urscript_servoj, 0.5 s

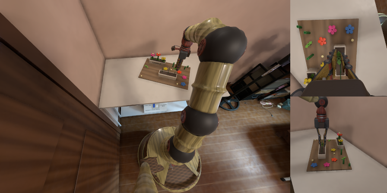R joints 20 22 10 84 -1 64 98, 621 -218 133, -1 -1 -100, -89 46 0, 13. Torso joints 14. Camera 43 178 730, 50 -9 -86, -18 -98 0
servoj([0.3512, 0.3818, 0.1822, 1.4662, -0.0102, 1.1129, 1.7044])
rq_move(229)
set_torso([0.014])

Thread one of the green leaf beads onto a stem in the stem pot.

servoj([0.3433, 0.3757, 0.1935, 1.4845, -0.0029, 1.0901, 1.7255])
rq_move(255)
